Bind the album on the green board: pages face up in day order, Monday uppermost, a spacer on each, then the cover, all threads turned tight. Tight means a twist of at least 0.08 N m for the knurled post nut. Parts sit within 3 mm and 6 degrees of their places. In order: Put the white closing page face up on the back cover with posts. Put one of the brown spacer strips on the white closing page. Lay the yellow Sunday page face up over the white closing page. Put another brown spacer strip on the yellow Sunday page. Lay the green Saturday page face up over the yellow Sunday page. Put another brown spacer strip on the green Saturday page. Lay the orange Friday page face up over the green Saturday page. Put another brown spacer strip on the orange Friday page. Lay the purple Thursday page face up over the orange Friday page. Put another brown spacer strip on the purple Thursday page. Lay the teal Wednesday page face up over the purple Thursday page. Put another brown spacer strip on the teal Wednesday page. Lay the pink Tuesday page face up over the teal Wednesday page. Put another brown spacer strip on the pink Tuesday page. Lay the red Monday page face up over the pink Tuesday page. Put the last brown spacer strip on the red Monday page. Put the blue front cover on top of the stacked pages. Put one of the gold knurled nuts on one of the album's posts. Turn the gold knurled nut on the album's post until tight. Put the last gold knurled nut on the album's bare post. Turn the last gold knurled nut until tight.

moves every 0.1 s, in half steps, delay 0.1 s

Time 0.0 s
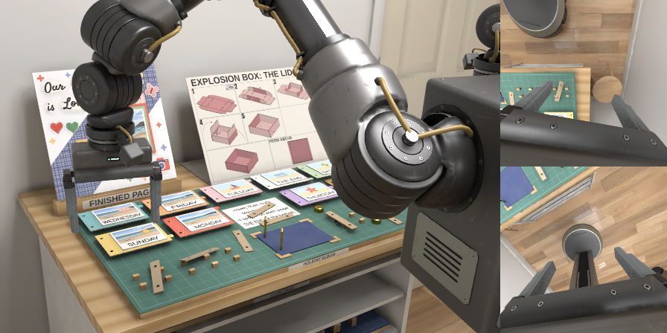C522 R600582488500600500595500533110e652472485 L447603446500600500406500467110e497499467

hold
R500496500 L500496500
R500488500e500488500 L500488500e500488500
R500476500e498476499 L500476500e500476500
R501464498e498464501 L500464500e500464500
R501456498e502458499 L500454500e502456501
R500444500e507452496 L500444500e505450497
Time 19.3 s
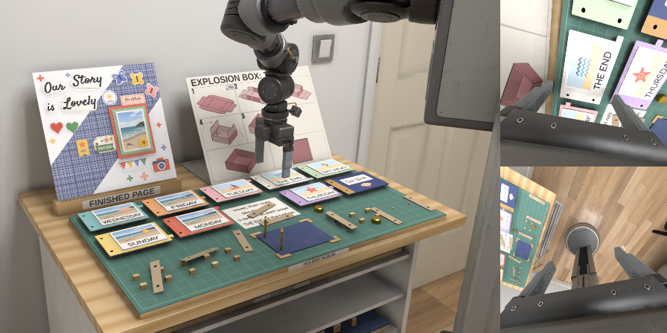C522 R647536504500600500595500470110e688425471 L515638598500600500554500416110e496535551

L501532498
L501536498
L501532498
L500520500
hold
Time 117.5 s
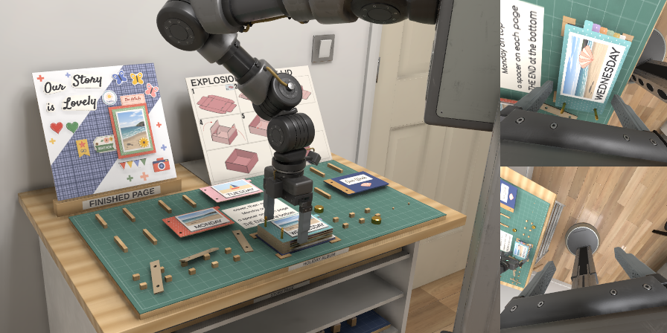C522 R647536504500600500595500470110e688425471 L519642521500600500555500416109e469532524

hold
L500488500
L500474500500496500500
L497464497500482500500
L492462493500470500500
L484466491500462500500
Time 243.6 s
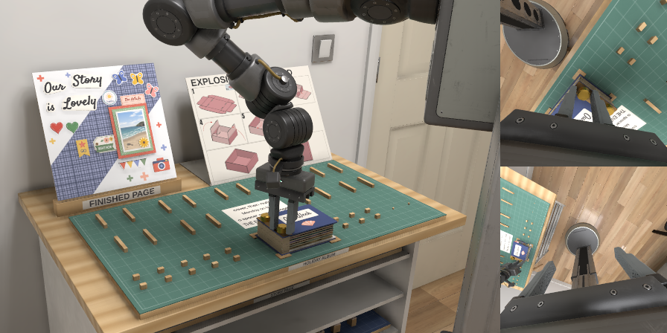C522 R647536504500600500595500470110e688425471 L517636510500600500406500535027e464529517

L500500500500388500500e501496504
L500498500500426500500
hold
L501500498
L501500498500500500485
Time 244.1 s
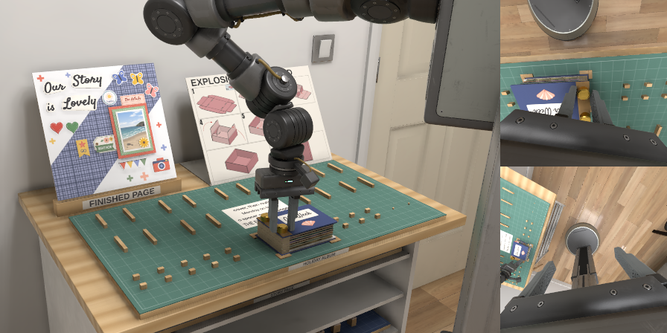C522 R647536504500600500595500470110e688425472 L516636510500600500404500472027e464529517

L500500500
hold
hold
hold
hold
L500500500500546500500
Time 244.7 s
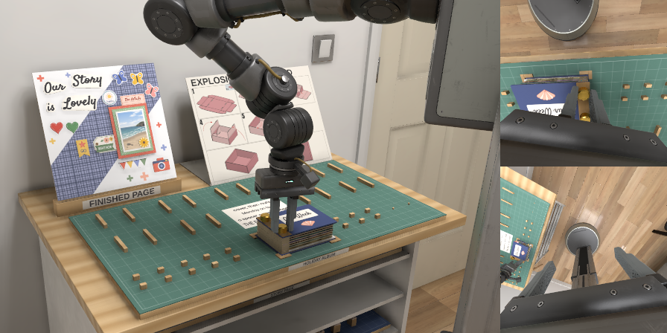C522 R647536504500600500595500470110e688425472 L516636510500600500404500472021e464529517

L500500500500594500500
L500500500500618500500
L502500501500618500500
L502500501500618500500
L502500501500618500500
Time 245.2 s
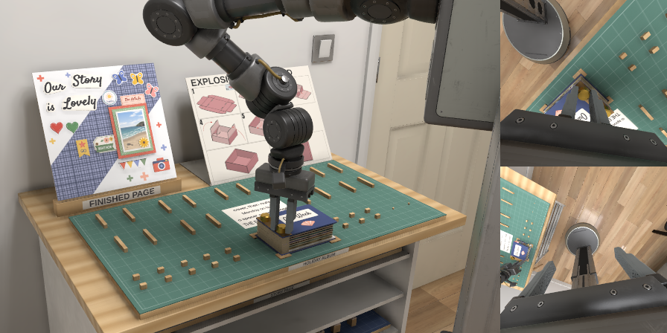C522 R647536504500600500595500470110e688425472 L516636510500600500420500561021e464529517

L502500501500618500500e499498504
L502500501500620500500
L502500501500620500500
L502500501500620500500
L500500500500620500500
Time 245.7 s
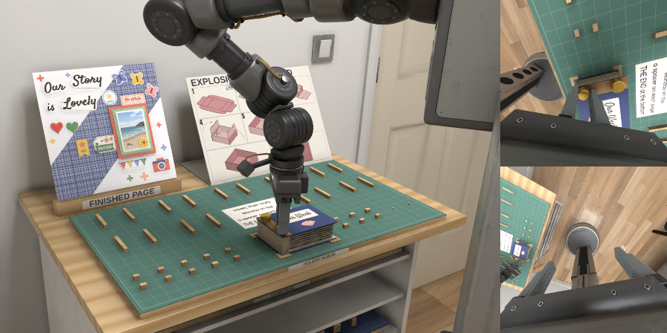C522 R647536504500600500595500470110e688425471 L516636510500600500512500599021e464529517

L501500498500620500500
L501500498500618500500e499498502
L501500498500618500500
L501500498500618500500
L501500498500618500500
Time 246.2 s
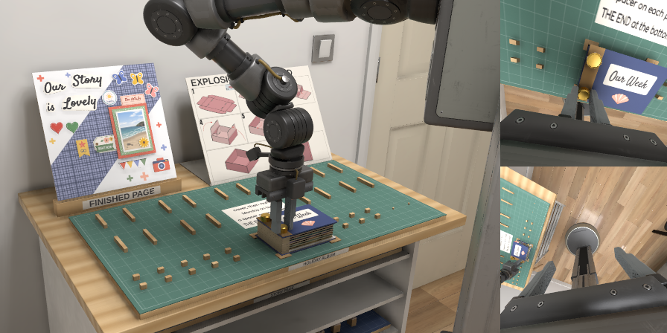C522 R647536504500600500595500470110e688425471 L516636510500600500592500539021e464529517

L501500498500620500500
L501500498500618500500
L501500498500618500500e501496504
L501500498500620500500
L500500500500620500500
